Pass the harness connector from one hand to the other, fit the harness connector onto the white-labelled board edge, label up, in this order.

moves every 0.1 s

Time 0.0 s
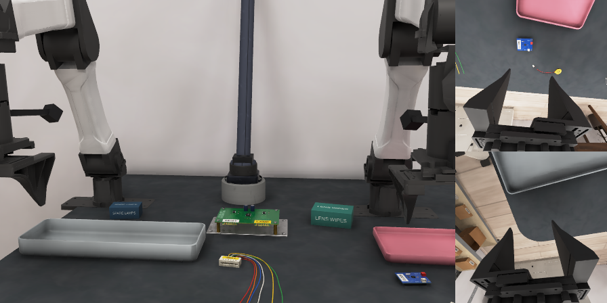C512 R423552408501600502599499485075 L569553387499600501599501486075

R500500500500500500477
R510501500498501501500
R526501501495501502500
R545503502491503503500
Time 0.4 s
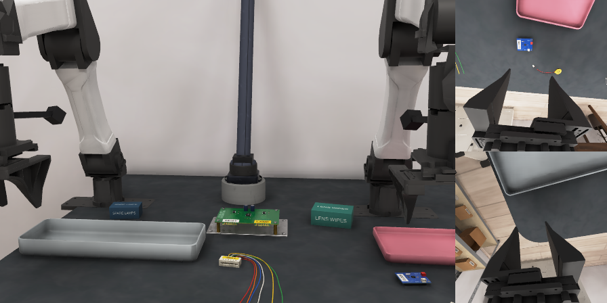C512 R426553409501600502599499485052 L569553387499600501599501486075

R562503502486503503500
R571501499482505503500
R572502496481507503500
R570505493481509503500
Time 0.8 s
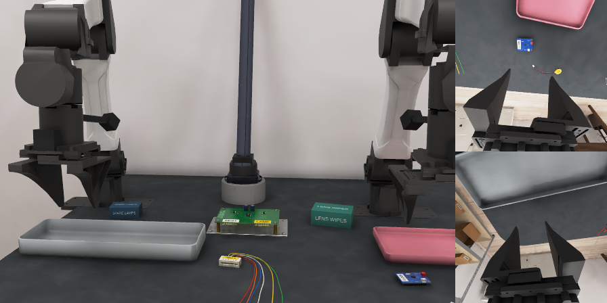C512 R447554412499600491599500488052 L569553387499600501599501486075

R569508493482511502500
R569512494483511502500
R570515494484511502500
R571517493485511503500
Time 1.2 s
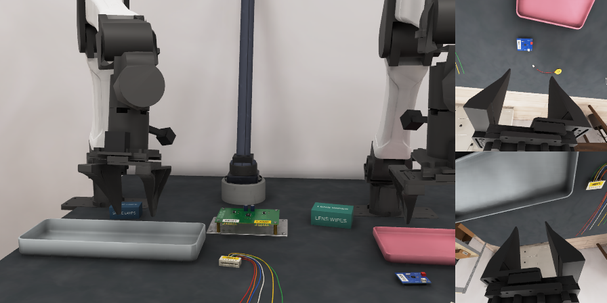C512 R466558412496598481599501485052 L569553387499600501599501486075

R571519492485511503500
R570523491487511503500
R570523489487510502500
R565517487487509500500
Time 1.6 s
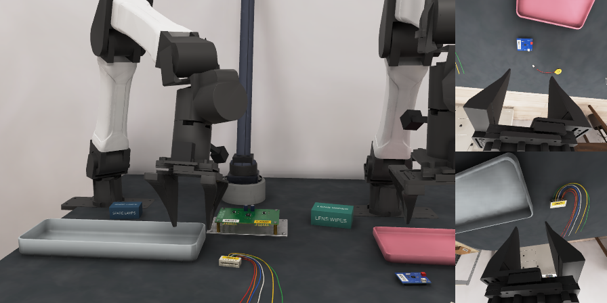C512 R489565414492595471598503481052 L569553387499600501599501486075

R557512486488509499500
R543509488
R528508490
R516507492
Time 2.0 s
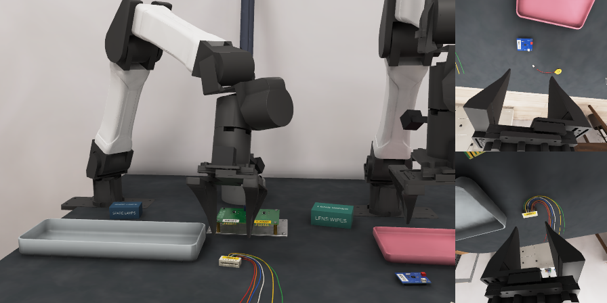C512 R501567412492593465597500477052 L569553387499600501599501486075

hold
R504503493497503500500
R503502494
hold
hold
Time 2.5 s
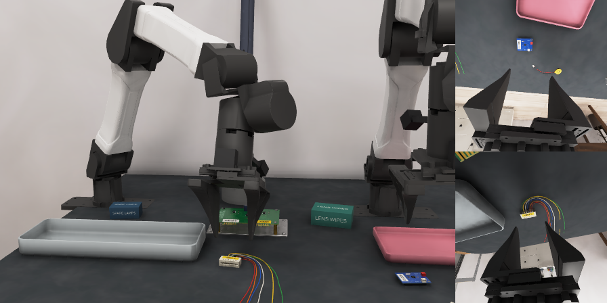C512 R503568412491593464597500475052 L569553387499600501599501486075

hold
R500510493498502501500
R497517490498504501500
R495525490499504502500
R493532493
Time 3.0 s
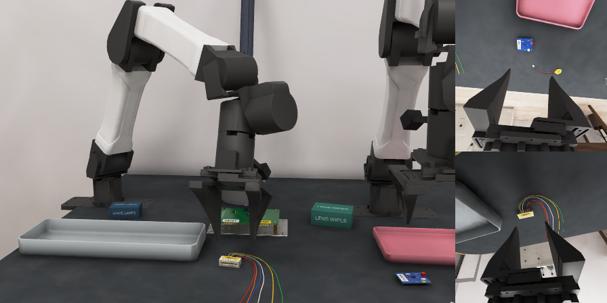C512 R503569410491592463596499473052 L569553387499600501599501486075

R491535498502503504500
R490532501
R493523501502502503500
hold
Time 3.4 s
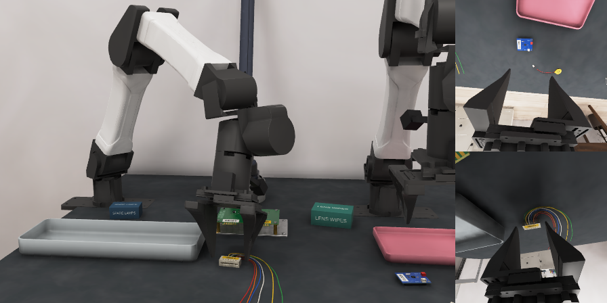C512 R501576411488593465596502472052 L569553387499600501599501486075

hold
R498509497
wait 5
R497510499
R497511500501501502491
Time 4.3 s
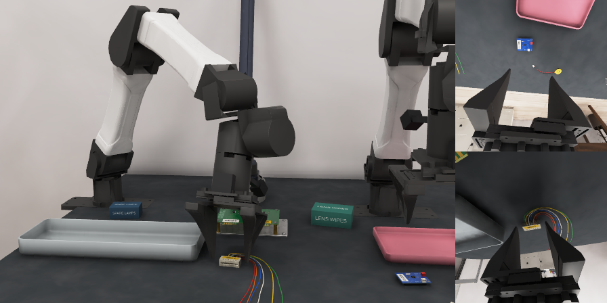C512 R501576411488593465596502472052 L569553387499600501599501486075

hold
R497511501501501502500
hold
hold
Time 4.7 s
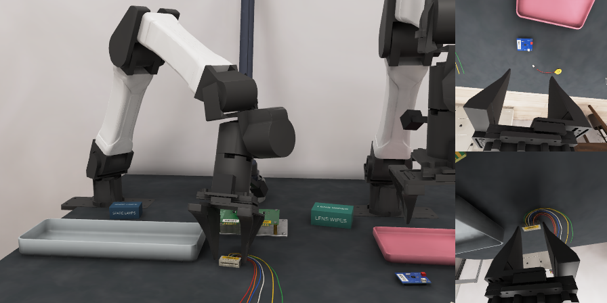C512 R501577411488593465596502472043 L569553387499600501599501486075

R497510500501501502484
hold
hold
hold
R497500499500499501494 L495499500499499503460
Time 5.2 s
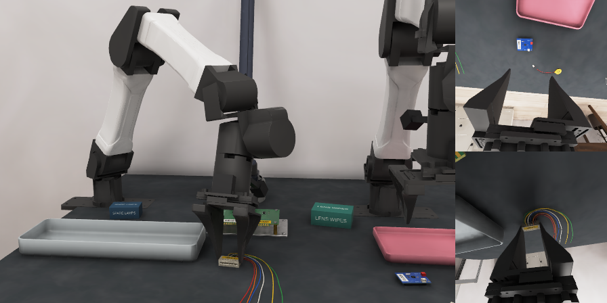C512 R501577411488593465596502472031 L569553387499600501599501486075

R499483497499494499500 L487497501498498508460
R499471495497489498500 L480495501497497513460
R500463493496486496500 L476494502497497515500
R501458491495484495500 L475492502496497515500
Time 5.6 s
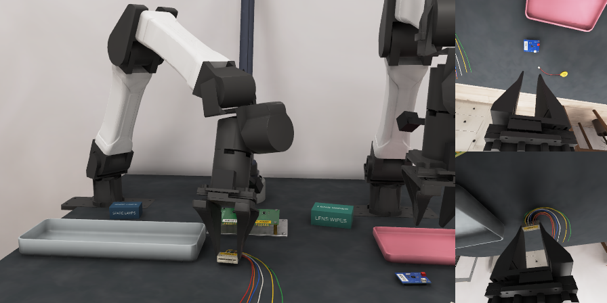C512 R500573410490593464598502479031 L565554388491600502599509487029

R503458491495484494500 L476490501495497514500
R503464490495481494500 L475489501495497515500
R504471490494478494500 L471490501495497517500
R503474488493474494500 L467490501495497519500
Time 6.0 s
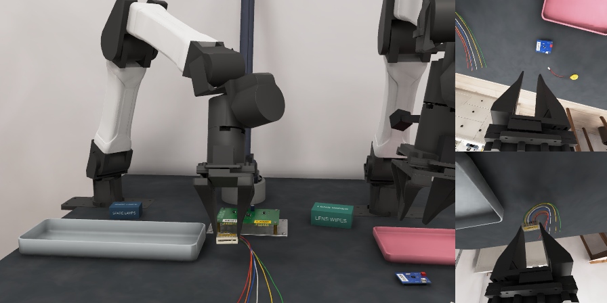C512 R500566408499592460600498494031 L560552388479598499597521489029

R504475486491472493500 L464491501495497521500
R503478487491470494500 L463491501495497522500
R503480487491469494500 L462490501495497522500
R504482487491468494500 L462490500495496522500
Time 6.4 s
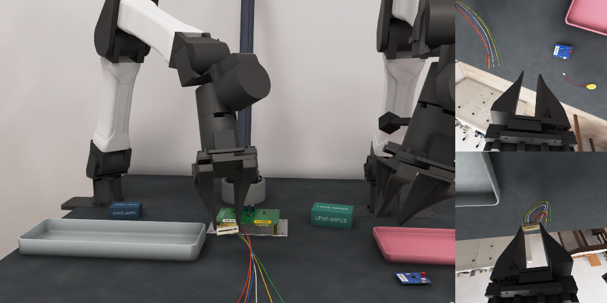C512 R500561405513589456598494518031 L552552390463593496593536491029

R504483488491468494500 L462489500495496523500
R504483488491468494500 L463489500495496523500
R505483488490468494500 L463488500495497523500
R505483488490468494500 L463487499494497523500
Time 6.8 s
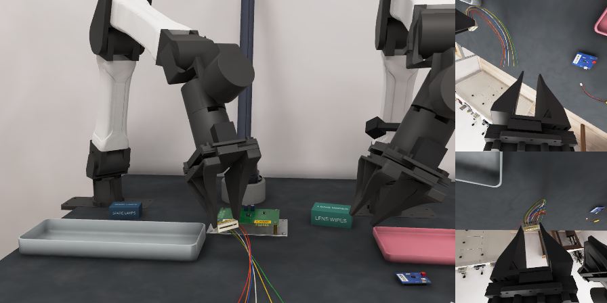C512 R500559403526586457591493540031 L544552391449586494586550494029

R505484489490468494500 L463486499494497523500
R505485489490468494500 L462485498494497524500
R505488488491468494500 L462485498494497524500
R505492489491468494500 L462485498494497524500
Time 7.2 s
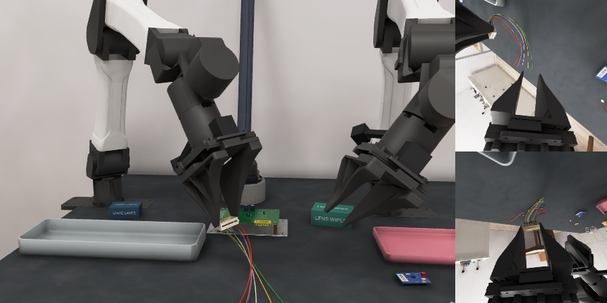C512 R500557399540583460578493563031 L536551391435575490576565495029

R505495489492468495500 L462485498494497524500
R505496490493468495500 L463484498494497524500
R505497491494467495500 L464483498494497524500
R505497491494467495500 L464483498494497524500
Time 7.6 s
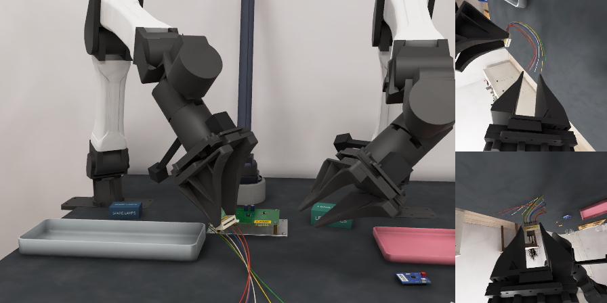C512 R500555396554578469556495583031 L526551393421560487561579497029

R504497492494468495500 L465482498493497524500
R503498494495468495500 L466484497494497523500
R503499496495470495500 L467488497496497521500
R503500497496474496500 L471490496497497519500
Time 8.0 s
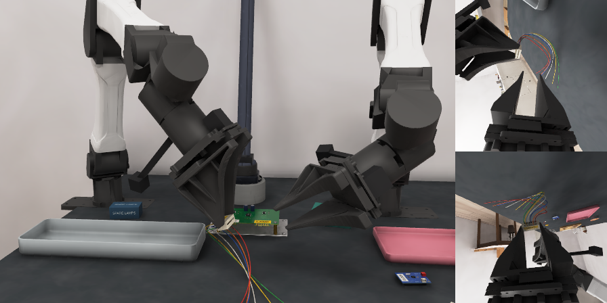C512 R500554393563574479533499594031 L518551394413546483547588498029

R503501500498479497500 L478491496497498515500
R503502502499485498500 L485493496498499511500
R502502502
hold
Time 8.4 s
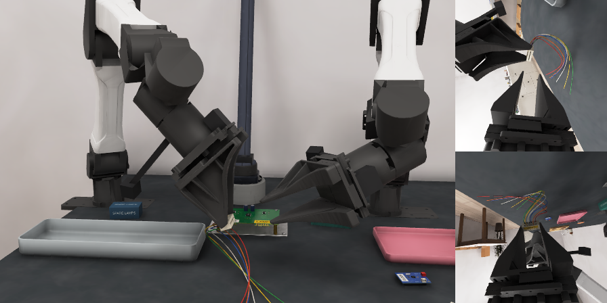C512 R500554393567573485521501598031 L514548392409537480539592496029

hold
hold
L497506504
R501502499
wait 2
L490509508504503503500
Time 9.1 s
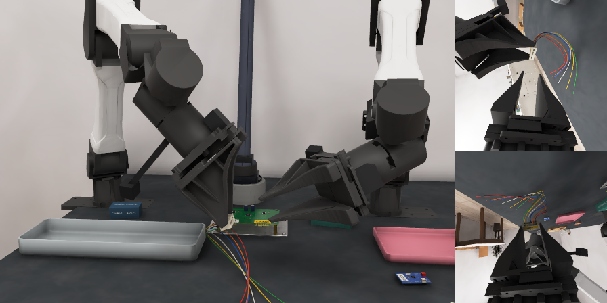C512 R500554394567573486519501598031 L514547391409535479537593495029

L483512510504505505500
L474517512505505506500
L470519511504504506500
L470517508
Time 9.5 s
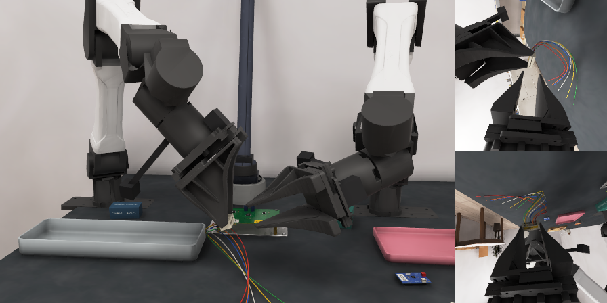C512 R500554394567573486519501598031 L509551394407533484534594497029

L474512505
L480507501
L487505498
hold
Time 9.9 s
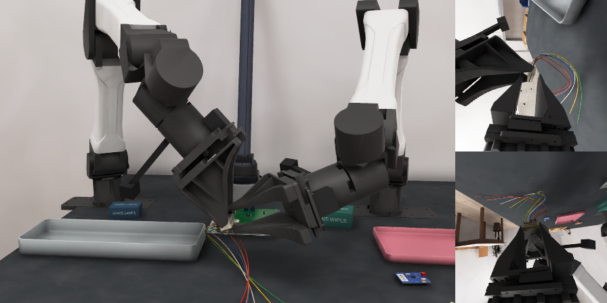C512 R500554394567573486519501598031 L502553396406530486531595497029

hold
L498508499
hold
hold
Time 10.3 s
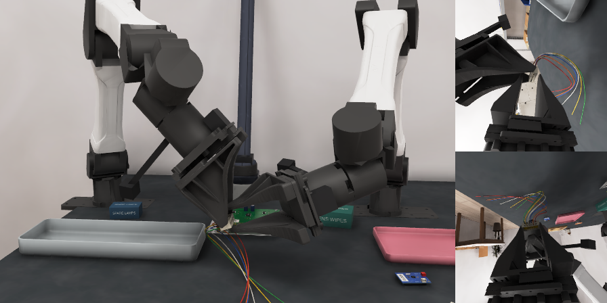C512 R500554394567573486519501598031 L501552395406529485530595496029

hold
hold
L502509499502499499492
L504510497503498499479
L505510496
